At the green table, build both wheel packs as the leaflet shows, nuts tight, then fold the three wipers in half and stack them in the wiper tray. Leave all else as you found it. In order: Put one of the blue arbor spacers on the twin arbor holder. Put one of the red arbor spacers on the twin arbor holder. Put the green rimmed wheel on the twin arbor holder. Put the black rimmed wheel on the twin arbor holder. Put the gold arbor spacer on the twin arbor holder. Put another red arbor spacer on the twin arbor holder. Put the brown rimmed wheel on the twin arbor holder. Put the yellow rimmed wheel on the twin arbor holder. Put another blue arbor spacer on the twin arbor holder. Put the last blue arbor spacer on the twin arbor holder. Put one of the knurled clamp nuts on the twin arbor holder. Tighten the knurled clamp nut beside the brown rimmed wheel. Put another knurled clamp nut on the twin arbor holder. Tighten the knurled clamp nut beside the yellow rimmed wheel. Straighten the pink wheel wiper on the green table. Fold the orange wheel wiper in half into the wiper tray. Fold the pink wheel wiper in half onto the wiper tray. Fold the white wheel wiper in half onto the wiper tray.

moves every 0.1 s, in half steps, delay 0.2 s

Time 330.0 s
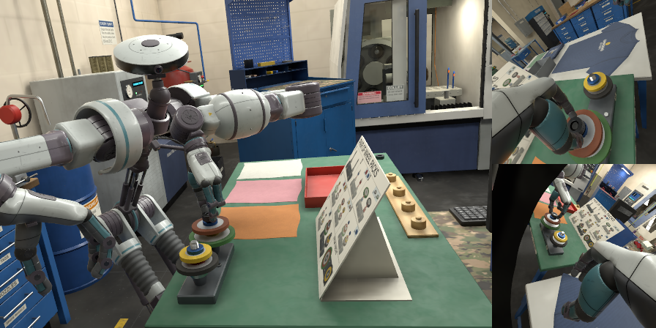C516 R418577395500600500580500560059t521518654i530597655m506597655e324543453 L465597495500600500448500585018t518471653i525419655m509445587e545544587

Lt497481498i505517496
Lt499480498i503517496
Lt501481498i501517496
Lt503482499
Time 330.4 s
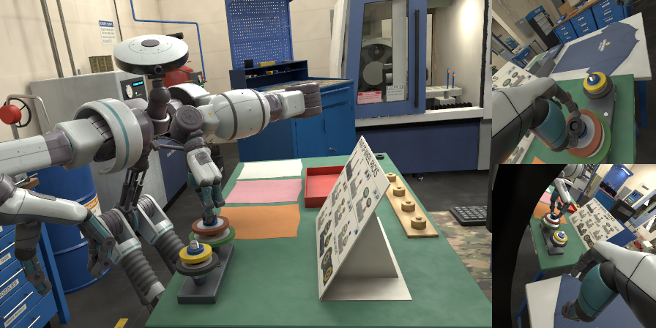C516 R418577395500600500580500560059t521518654i530597655m506597655e324543453 L465597495500600500448500585012t508466653i536422655m509445587e545544586

Lt496499500i504500500
Lt495502500i503497500
Lt498504500i502495500
Lt505507500i496492500
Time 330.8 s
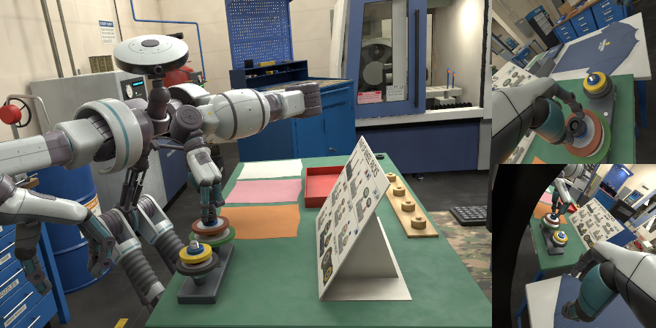C516 R418577396500600500580500560059t521518654i530597655m506597655e324543453 L465597495500600500448500585004t501461653i543428654m509445587e545544586

L500502500t514510500i487489500
Lt519510500i482491500
Lt516506500i485496500
Lt509497499i492504499
